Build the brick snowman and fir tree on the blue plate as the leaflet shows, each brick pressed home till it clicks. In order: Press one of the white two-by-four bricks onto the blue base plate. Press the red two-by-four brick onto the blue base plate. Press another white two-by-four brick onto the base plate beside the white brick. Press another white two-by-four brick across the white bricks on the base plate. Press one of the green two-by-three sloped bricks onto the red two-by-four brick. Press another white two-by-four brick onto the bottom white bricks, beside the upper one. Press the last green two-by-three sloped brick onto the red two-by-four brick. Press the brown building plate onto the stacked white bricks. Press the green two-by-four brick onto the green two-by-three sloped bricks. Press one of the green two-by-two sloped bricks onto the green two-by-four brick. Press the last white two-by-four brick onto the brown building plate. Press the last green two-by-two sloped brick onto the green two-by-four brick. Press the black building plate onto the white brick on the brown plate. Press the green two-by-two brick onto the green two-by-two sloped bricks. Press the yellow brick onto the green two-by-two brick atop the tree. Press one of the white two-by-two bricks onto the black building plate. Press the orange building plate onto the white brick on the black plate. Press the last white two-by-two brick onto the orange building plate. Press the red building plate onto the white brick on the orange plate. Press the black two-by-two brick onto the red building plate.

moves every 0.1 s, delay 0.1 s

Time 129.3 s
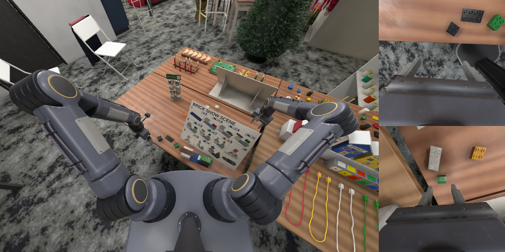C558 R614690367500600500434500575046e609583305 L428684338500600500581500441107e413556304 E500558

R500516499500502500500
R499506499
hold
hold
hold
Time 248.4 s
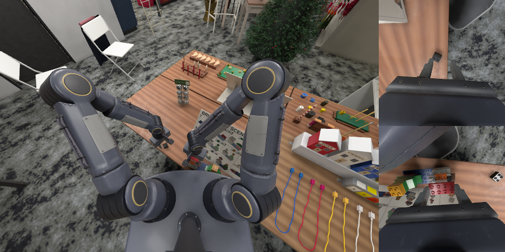C558 R506678305500600500410500543062e547553314 L459684328500600500433500426043e420559312 E500558

R501500499500500500512
hold
R501499499
hold
R500499499
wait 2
R500493499 L500498500500502500504
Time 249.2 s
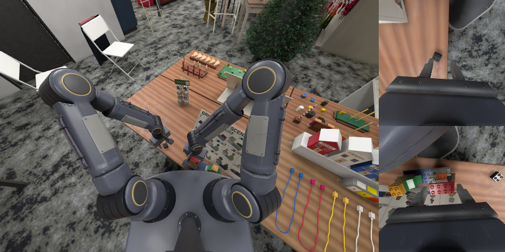C558 R506677305500600500410500543074e547553313 L459684328500600500433500426043e419559311 E500558

R500485499500501500535 L500497500500504500500
R501473499500504500500 L500496503501505500500
R503465500500508500500 L499498505500505500500
R506454501500510500500 L498502507500505501500
R509448501500512500500 L498506507500505501500
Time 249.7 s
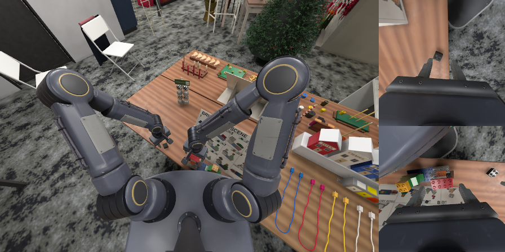C558 R506668305500600500412500548093e555547307 L459682329501600500429500430047e418559311 E500558

R514447502500512500500 L499507507500505500500
R520447503500512500500 L499508506500506500500
R526451505500512500500 L499509504500506500500
R531454506500512500500 L499509504501505500500
R537458507499512500500 L499510504501505500500
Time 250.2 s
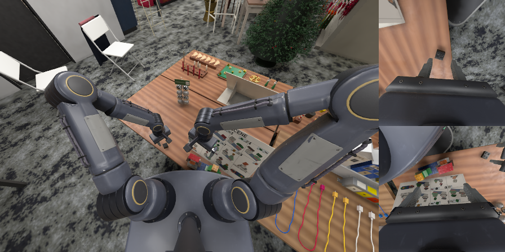C558 R514642307500600501424500565109e573536283 L458686333500600500422500437047e418563314 E500558

R541463508499512500500 L500510503500505500500
R546468509500513500500 L500510503500506500500
R549474510500513499500 L499510502500505500500
R552480510500512499500 L499510501500505500500
R553485511500512499500 L500510501500505500500
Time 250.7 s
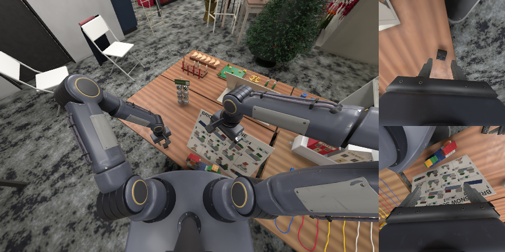C558 R536623312499600500440500580109e579533254 L457692335500600500417500445047e418568318 E500558

R554491511500512500500 L500510501501506500500
R554497511500512500500 L500510501501506500500
R548503509500512499500 L500509500500505500500
R538507507500511499500 L500508500500505500500
R524510504500509499500 L499505499500504500500
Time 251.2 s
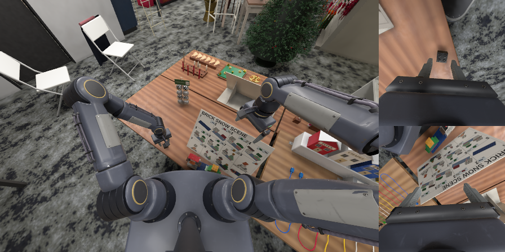C558 R562620317499600500459500591109e576532246 L457697336500600500412500453047e419572321 E500558

R512510502500506499500 L499503499
R503506500501503499500 L500501499500501500500
hold
R500500499
R500500499500500500500
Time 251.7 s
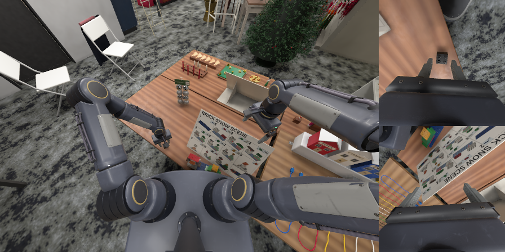C558 R569623319500600500468500595109e577532247 L457699335500600500410500457047e419574322 E500558

L500501500
L500507499
L500515499
L500517499
L500515499500500500460
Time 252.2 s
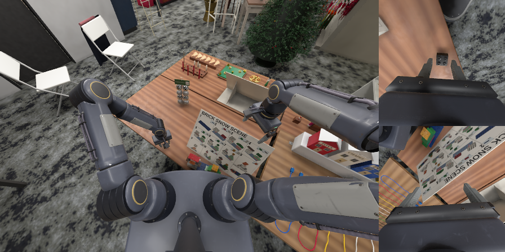C558 R569624319500600500468500595109e577532248 L457702336500600500410500457047e420576323 E500558

L499509499501500500460
L499504499501500500460
hold
hold
L500500500500500500465
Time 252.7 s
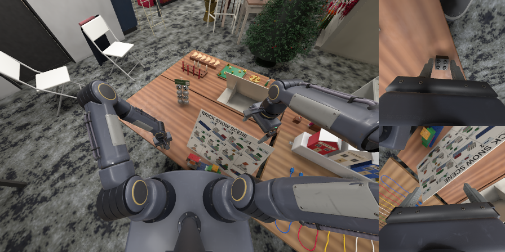C558 R569624319500600500468500595109e577532248 L457707335500600500410500457035e421579325 E500558

hold
hold
L500500499
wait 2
L500494499
L500487499
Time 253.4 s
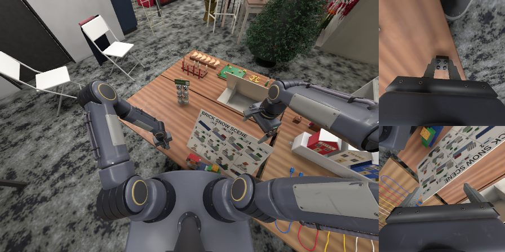C558 R569624319500600500468500595109e577532248 L457707336500600500410500457030e421579325 E500558

L501475499500504500500
L503467497500509500500
L507458495500513500500
L511453491500515500500
L517453488499516500500e494473478
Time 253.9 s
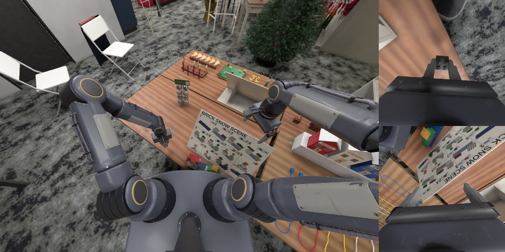C558 R569624319500600500468500595109e577532248 L459691334500600501405500469030e419569319 E500558

L523457484499516500500
L530463481500515500500
L534468478500515500500
L538473475500515500500
L540479474499515500500
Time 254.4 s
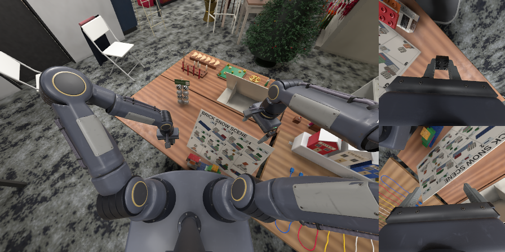C558 R569624319500600500468500595109e577532248 L473671326500600500400500496030e421557310 E500558

L543484472499515500500
L543490472500515499500
L543495472500515499500
L542499472500515500500
L537504476500515500500
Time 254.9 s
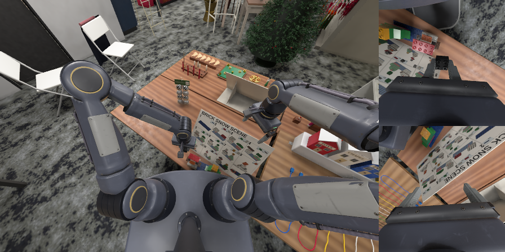C558 R569624319500600500468500595109e577532248 L495665312500600500403500524030e435554313 E500558

L530509480500515500500
L518511487500512499500
L509510493500508499500
L502506498
L500503499
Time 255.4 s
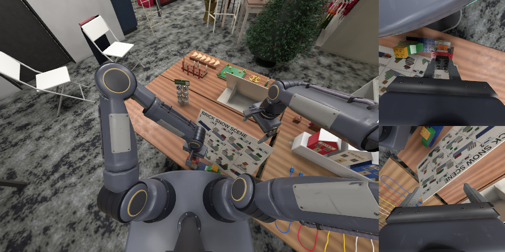C558 R569624319500600500468500595109e576532248 L506670305500600500410500543030e449559318 E500558

hold
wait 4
L498499500
hold
hold
L500500499
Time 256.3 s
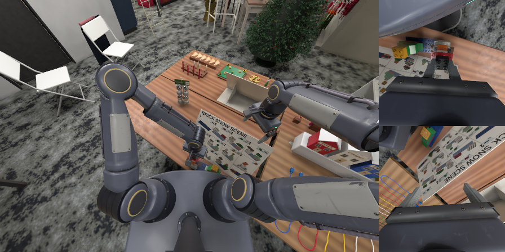C558 R569624319500600500468500595109e576532248 L506670305500600500410500543030e449559319 E500558

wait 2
L499504499
L499507498
L499508498
L499506499
L499505499
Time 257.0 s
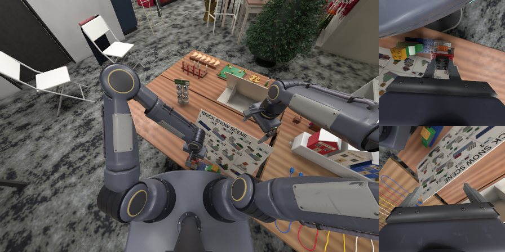C558 R569624319500600500468500595109e576532248 L506673305500600500410500543030e451560320 E500558

L500505499
L499505499
L499506499
L499507499
L499507499
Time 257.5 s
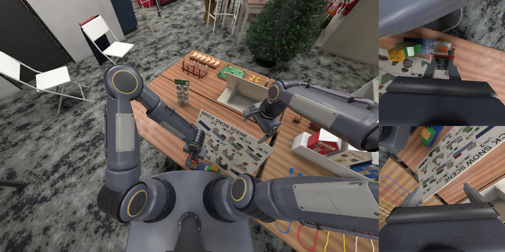C558 R569624319500600500468500595109e577532248 L506675305500600500410500543030e452561320 E500558

hold
hold
L499504499
L499501499500500500512
L499500499
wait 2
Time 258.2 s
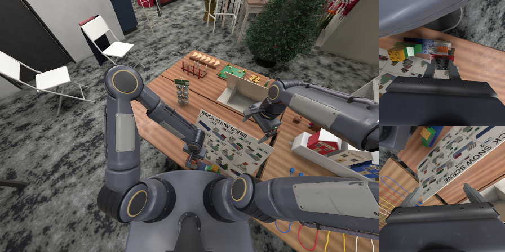C558 R569624319500600500468500595109e576532248 L506675305500600500410500543036e452561320 E500558

hold
hold
L500489499e492497498
L500478499
L499470499
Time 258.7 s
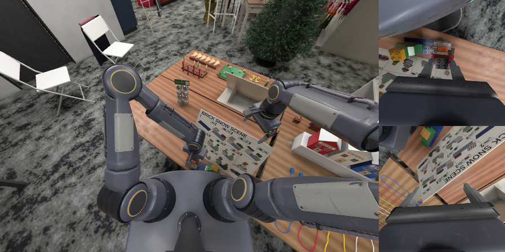C558 R569624319500600500468500595109e576532248 L506672305500600500410500543042e451561320 E500558

L499467499500500500540
L499466499500500500540
L500468500500500500540
L500476499499500500540
L499485499499500500540
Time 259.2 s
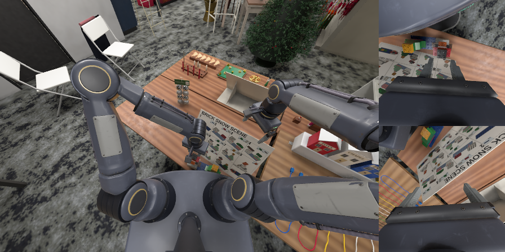C558 R569624319500600500468500595109e576532248 L506656305500600500410500543046e443553313 E500558

L499493499500500500540
L499497499500500500540
L500499499500500500528
hold
L500500499
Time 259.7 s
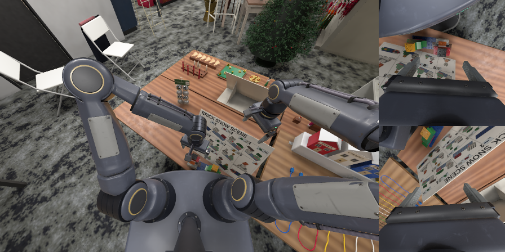C558 R569624319500600500468500595109e576532248 L506653305500600500410500543110e440552311 E500558

hold
hold
hold
hold
hold
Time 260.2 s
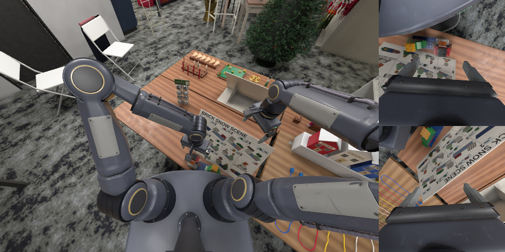C558 R569624319500600500468500595109e576532248 L506653305500600500410500543110e441552311 E500558

hold
hold
hold
hold
hold
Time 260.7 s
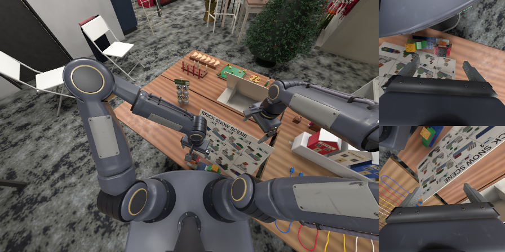C558 R569624319500600500468500595109e576532248 L506653305500600500410500543110e441552311 E500558

done
